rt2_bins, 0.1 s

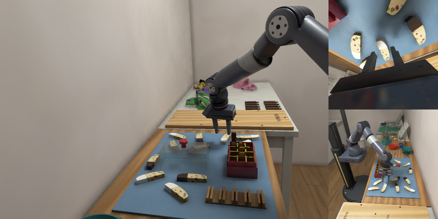R 522 -412 66, -4 -28 -96, 99 -16 1, 42. Base. Camera 360 604 463, 37 -89 -27, -93 -36 -8

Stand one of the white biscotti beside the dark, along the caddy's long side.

0 128 128 126 128 128 128 158 128 128 128
